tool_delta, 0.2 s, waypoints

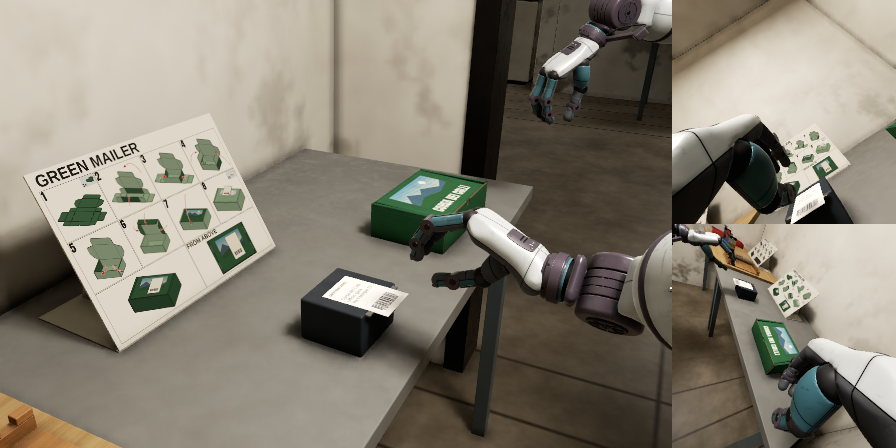R 507 375 1420, 1 100 2, -97 2 -25, 30, tips 21 33 153, 30 83 154, 6 83 155. L 146 439 821, -69 59 42, 49 81 -33, 28, tips 21 -34 153, 30 -82 155, 6 -82 155. Base. Camera 596, 0 42 91, 100 0 0

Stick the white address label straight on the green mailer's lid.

R500500500500500500501t500500500i500500500m500501500 L493526519504497497499t500500500i500500500m500501499 B500500500
